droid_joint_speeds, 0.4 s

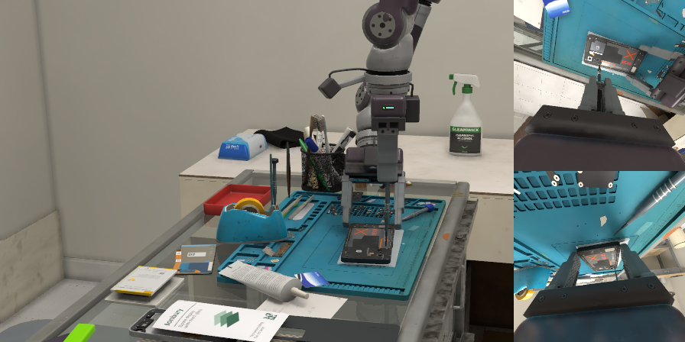R joints -20 43 57 60 76 37 -148, 402 74 25, -8 60 -80, -99 -14 0, 74. L joints -3 15 40 110 1 16 -165, 358 173 138, 0 0 -100, 21 -98 0, 14. Torso joints 923. Base. Camera 121 1414 486, 33 -91 -26, -94 -33 -3

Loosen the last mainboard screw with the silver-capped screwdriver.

[0.00, 0.00, 0.00, 0.00, 0.00, 0.00, 0.00, 0.28, 0.00, 0.00, 0.01, 0.00, 0.00, -0.01, -0.02, 1.00, 0.000, 0.000, 0.000, 0.000]
